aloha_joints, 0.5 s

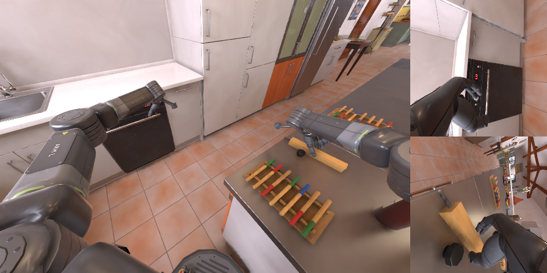R joints 97 13 -120 50 64 -83 60, 649 -277 32, -27 -51 -82, 88 -47 0, 46, tips 15 16 125, 23 77 125, 6 78 125, -10 40 66, -21 39 60. L joints 87 51 -87 59 41 -67 24, 620 571 73, -17 55 -82, -95 -30 0, 46, tips 15 -16 124, 24 -77 125, 6 -77 125, -10 -40 66, -22 -39 60. Torso joints 282. Base. Head 21 40. Camera 98 32 498, 68 27 -68, 36 -93 -2
[1.520, 0.887, -1.515, 1.022, 0.714, -1.176, 0.422, 0.48, 0.015, -0.016, 0.124, 0.024, -0.077, 0.125, 0.006, -0.077, 0.125, -0.010, -0.040, 0.066, -0.022, -0.039, 0.060, 1.691, 0.223, -2.100, 0.871, 1.113, -1.447, 1.045, 0.48, 0.015, 0.016, 0.125, 0.023, 0.077, 0.125, 0.006, 0.078, 0.125, -0.010, 0.040, 0.066, -0.021, 0.039, 0.060, 0.282, 0.000, 0.000, 0.000, 0.366, 0.697]

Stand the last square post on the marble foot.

[1.513, 0.884, -1.517, 1.016, 0.713, -1.170, 0.425, 0.48, 0.015, -0.016, 0.124, 0.024, -0.077, 0.125, 0.006, -0.077, 0.125, -0.010, -0.040, 0.066, -0.021, -0.039, 0.060, 1.651, 0.223, -2.057, 0.849, 1.066, -1.448, 1.040, 0.40, 0.015, 0.022, 0.125, 0.023, 0.072, 0.125, 0.006, 0.073, 0.125, -0.010, 0.040, 0.066, -0.021, 0.039, 0.060, 0.285, 0.000, 0.000, 0.000, 0.366, 0.697]
